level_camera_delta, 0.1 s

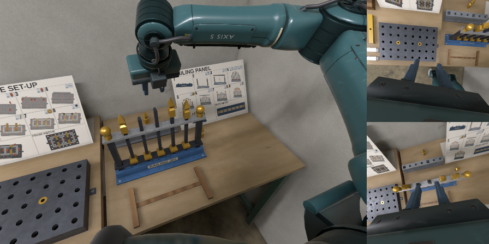R -82 248 415, -17 86 47, 94 -1 35, 34. L -376 236 156, -6 94 34, 98 0 19, 43. Base. Head -21 42. Camera 632, 0 67 74, 100 0 0

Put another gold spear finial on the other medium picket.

R502501503500500500500 L502500503500500500500 B516479500
